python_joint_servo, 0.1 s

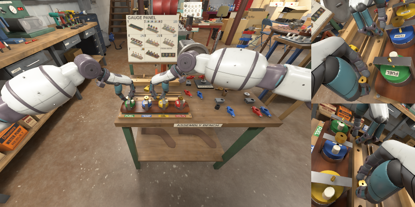R joints 121 41 -89 99 96 -49 -16, 771 -15 35, 2 5 -100, 34 94 6, 13, tips 21 41 154, 34 74 155, 9 74 155. L joints 96 52 -57 107 76 -63 -2, 763 162 33, 4 -4 -100, -64 76 -5, 14, tips 21 -40 153, 34 -73 155, 9 -76 154. Torso joints 276. Base. Head 0 43. Camera 261 0 450, 73 0 -68, 0 -100 0
right.servo_j([2.109, 0.715, -1.551, 1.727, 1.669, -0.856, -0.282])
right.gripper.move(0.013)
right.move_thumb(0.021, 0.041, 0.154)
right.move_index(0.034, 0.074, 0.155)
right.move_middle(0.009, 0.074, 0.155)
left.servo_j([1.674, 0.914, -0.994, 1.874, 1.328, -1.093, -0.034])
left.gripper.move(0.014)
left.move_thumb(0.021, -0.040, 0.153)
left.move_index(0.034, -0.073, 0.155)
left.move_middle(0.009, -0.076, 0.154)
torso.move(0.276)
base.move(0.000, 0.000, 0.000)
head.move(0.001, 0.750)

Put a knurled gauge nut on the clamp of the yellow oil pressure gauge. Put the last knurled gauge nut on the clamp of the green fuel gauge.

right.servo_j([2.106, 0.715, -1.551, 1.726, 1.669, -0.852, -0.284])
right.gripper.move(0.000)
right.move_thumb(0.022, 0.049, 0.151)
right.move_index(0.033, 0.072, 0.154)
right.move_middle(0.009, 0.072, 0.153)
left.servo_j([1.674, 0.913, -0.994, 1.873, 1.328, -1.093, -0.035])
left.gripper.move(0.000)
left.move_thumb(0.022, -0.048, 0.151)
left.move_index(0.033, -0.071, 0.154)
left.move_middle(0.009, -0.073, 0.154)
